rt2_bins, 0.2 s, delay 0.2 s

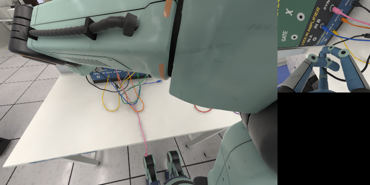R 485 352 1034, 71 3 -70, -70 -3 -71, 12, tips 0 29 108, 6 1 143, -6 1 143. Base. Head -9 49. Camera 96 198 1276, 65 -10 -75, -15 -99 0

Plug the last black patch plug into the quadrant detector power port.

0 127 148 122 128 130 140 255 128 128 128 128 128 128 128 128 128 128 128 128 128 128
